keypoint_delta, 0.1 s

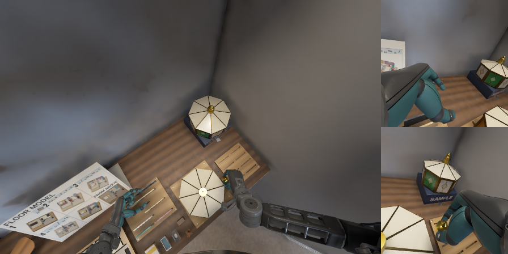R 167 782 41, -18 98 6, 12 -4 99, 12, tips 15 26 125, 16 61 125, 6 45 63, -10 43 56. L -219 751 -42, 66 67 35, 47 0 -88, 32, tips 15 -14 124, 15 -79 126, 6 -44 74, -10 -40 66. Base. Head -7 69. Camera 1739, 0 93 36, 100 0 0

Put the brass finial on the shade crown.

R486483491503499518507501492t503518495i502482493m500500500r500501500 L500500500502500496498500504t500500500i500500500m500500500r500500500
